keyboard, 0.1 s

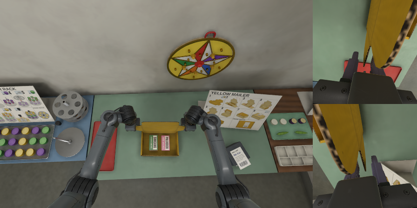R 176 868 199, 0 100 -3, -2 3 100, 30. L -133 869 199, 0 100 -3, -1 -3 -100, 30. Base. Head 0 69. Camera 1065, 0 93 36, 100 0 0

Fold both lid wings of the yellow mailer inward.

R> x30 L> x30
